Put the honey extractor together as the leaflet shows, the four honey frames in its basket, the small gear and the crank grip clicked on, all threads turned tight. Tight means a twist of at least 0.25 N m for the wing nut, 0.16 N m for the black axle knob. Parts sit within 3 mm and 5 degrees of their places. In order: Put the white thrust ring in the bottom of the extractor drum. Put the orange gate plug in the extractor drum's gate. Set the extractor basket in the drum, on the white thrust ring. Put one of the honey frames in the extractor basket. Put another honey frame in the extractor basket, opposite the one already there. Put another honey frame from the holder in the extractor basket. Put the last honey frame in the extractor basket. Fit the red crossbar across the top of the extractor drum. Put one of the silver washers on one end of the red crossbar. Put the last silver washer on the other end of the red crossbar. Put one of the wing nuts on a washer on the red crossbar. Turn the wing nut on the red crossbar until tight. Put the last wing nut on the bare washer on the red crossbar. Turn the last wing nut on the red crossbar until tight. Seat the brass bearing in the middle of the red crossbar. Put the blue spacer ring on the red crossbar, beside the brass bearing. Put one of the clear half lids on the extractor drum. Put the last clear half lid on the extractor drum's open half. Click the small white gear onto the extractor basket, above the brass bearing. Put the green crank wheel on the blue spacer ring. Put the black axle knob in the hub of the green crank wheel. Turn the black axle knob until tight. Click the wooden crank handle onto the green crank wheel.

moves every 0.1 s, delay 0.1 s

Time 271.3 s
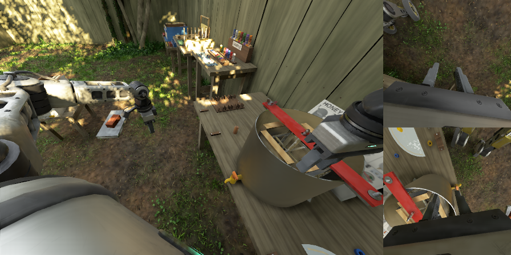C546 R569570285500600500401500487038e619526238 L448619362500600500453500588040e400539309 E526546

B510499459
B506500473
B503500488
R498500501 L498500499
R499500501 L498500500
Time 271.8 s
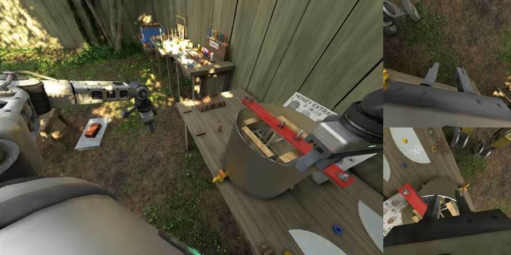C546 R569570285500600500401500487038e620526235 L448619362499600500453500588040e403539312 E526546

hold
hold
L500500500 E499500
E487499
E461498
E427497
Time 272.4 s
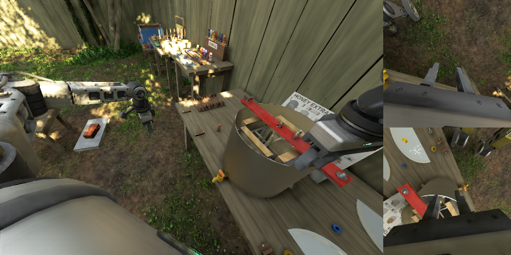C546 R568570287500600500401500484038e620526239 L444619361500600500451500587040e401539309 E525546

E395496
E373496
E365495
E371495
E392496
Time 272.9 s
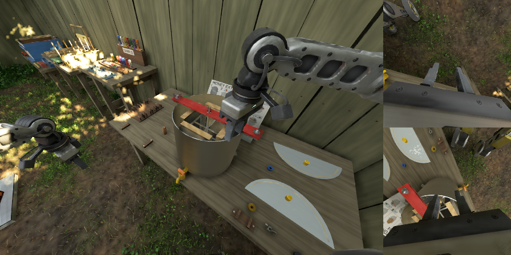C545 R524570314500600500427500432038e595526303 L381620307500600500411500545040e373540240 E491545

E425497
hold
hold
hold
hold
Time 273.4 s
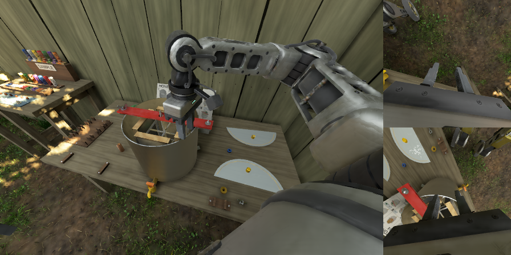C544 R496570318500600500452500412038e566526330 L362620265500600500401500514040e376540199 E472544

hold
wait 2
R506509498
R514520495
R524534493
R532543491500499500500
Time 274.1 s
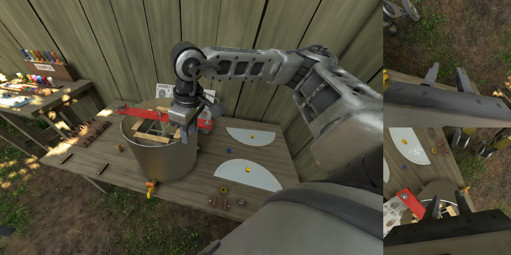C544 R499576316500600500453500412038e568528329 L362620264500600500401500513040e376540198 E472544

R538549489500498500500
R540550488500498500500
R540551487500498500500
R539551487500498500500
R539550487500498500500
